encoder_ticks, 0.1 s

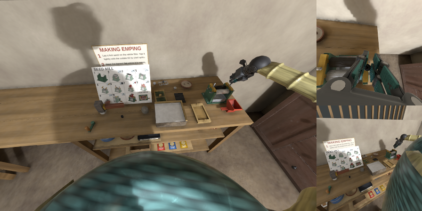R joints 95 66 84 99 69 60 40, 872 -452 191, 58 -1 -82, -2 -100 1, 16. Torso joints 631. Camera 126 11 675, 63 10 -77, 15 -99 0
3124,2795,3007,3174,2835,2729,2508,16,631

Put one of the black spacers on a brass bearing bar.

3118,2795,3002,3174,2829,2720,2512,1,631
